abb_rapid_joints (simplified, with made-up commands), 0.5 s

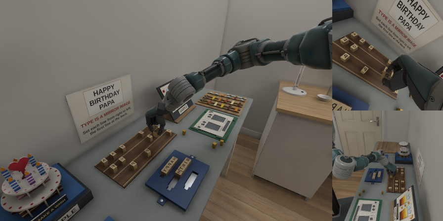R joints 63 61 -87 111 36 -65 79, 527 -236 882, -4 2 -100, 96 -26 -5, 7, tips 15 32 124, 15 64 125, 7 44 63, -10 41 57, -22 41 52. Torso joints 749. Base. Camera 344 265 1284, 24 -84 -49, -96 -28 1
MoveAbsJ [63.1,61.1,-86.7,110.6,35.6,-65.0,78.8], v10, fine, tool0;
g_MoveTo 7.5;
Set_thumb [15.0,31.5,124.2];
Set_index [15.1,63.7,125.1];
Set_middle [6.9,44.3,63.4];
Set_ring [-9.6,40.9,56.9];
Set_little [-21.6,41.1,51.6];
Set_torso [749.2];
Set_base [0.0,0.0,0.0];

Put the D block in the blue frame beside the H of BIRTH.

MoveAbsJ [60.4,51.6,-89.3,124.3,31.3,-83.6,95.3], v300, fine, tool0;
g_MoveTo 0.0;
Set_thumb [16.3,42.5,121.2];
Set_index [16.5,54.1,122.5];
Set_middle [6.9,45.3,62.2];
Set_ring [-10.2,43.6,55.3];
Set_little [-21.3,41.1,51.3];
Set_torso [750.2];
